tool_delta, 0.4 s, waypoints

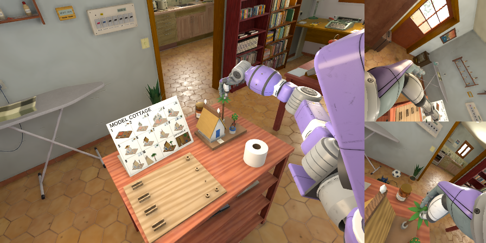R 190 581 965, -3 100 4, -32 -5 95, 7, tips 15 35 124, 24 57 125, 6 57 125, -10 43 56. L -97 328 73, -23 5 97, 92 -31 23, 96, tips 15 12 123, 21 -106 124, 4 -106 125, -13 -107 122. Base. Camera 1597, -4 61 79, 100 7 0

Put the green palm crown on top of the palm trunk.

R499499513500500497493t501511497i499496499m500495498r500500500 L500500500 B500500500
